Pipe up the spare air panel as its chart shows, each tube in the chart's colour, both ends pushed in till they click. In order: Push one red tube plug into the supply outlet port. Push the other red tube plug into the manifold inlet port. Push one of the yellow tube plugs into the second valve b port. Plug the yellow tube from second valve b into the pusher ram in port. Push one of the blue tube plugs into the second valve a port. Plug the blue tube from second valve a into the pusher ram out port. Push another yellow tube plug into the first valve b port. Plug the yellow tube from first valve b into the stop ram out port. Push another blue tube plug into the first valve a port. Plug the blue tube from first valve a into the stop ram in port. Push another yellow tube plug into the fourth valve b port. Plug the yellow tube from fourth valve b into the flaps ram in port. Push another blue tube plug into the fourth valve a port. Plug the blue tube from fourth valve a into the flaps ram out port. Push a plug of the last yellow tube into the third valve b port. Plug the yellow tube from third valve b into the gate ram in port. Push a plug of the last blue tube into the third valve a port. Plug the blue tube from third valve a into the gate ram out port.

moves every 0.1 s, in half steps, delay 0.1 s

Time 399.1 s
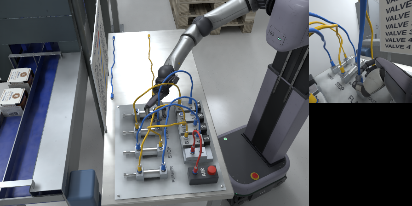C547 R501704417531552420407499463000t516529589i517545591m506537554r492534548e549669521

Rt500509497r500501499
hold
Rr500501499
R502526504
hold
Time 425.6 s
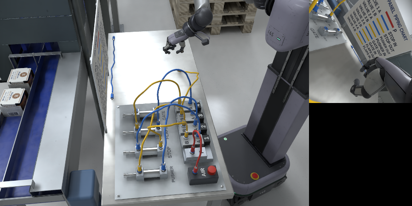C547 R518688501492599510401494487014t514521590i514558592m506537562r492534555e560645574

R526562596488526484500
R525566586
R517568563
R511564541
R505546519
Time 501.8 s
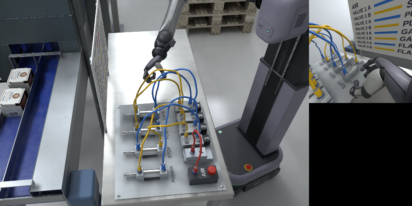C547 R502695468528562427406502466018t514518591i514561592m506537562r492534555e541640571

R551420580546510517500e549462583
R544428580544510516500e546464568
R536442578540510514500
R523462573533508510500
R514480561526506508500
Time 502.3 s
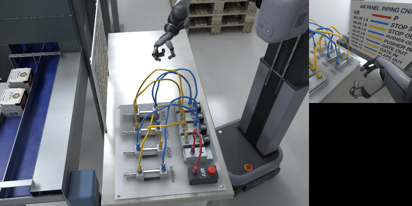C547 R509682485515583446404500473018t514518591i514561592m506537562r492534555e550633585

R505492540
hold
hold
hold
hold
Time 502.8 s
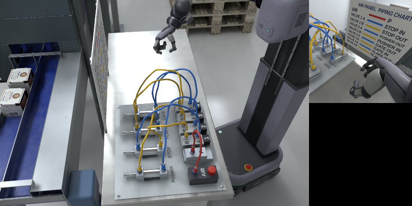C547 R509681491513587452403500475018t514518591i514561592m506537562r492534555e553633588

hold
hold
R501498498
hold
hold
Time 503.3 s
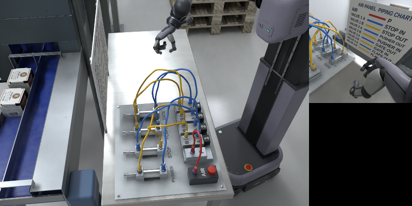C547 R509681491513587452403500475018t514518591i514561592m506537562r492534555e553633588

hold
hold
hold
hold
hold
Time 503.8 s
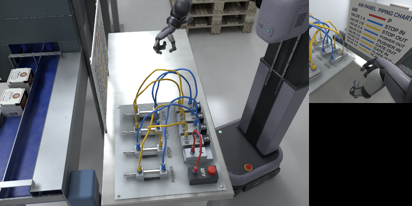C547 R509681491513587452403500475018t514518591i514561592m506537562r492534555e553633588

done
